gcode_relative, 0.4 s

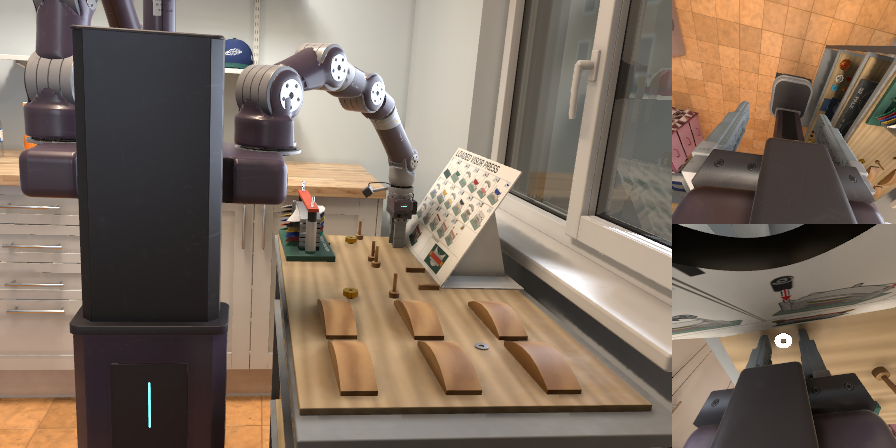R 423 -558 24, 0 0 -100, -100 1 0, 40. L 393 130 290, 0 0 -100, 0 -100 0, 94. Base. Camera -1149 -147 455, 96 -15 -24, -14 -99 6

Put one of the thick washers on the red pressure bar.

T1 G91 G1 X-0.1 Y0.1 Z0.6 A0.1 B0.2 C0.0 S0.3
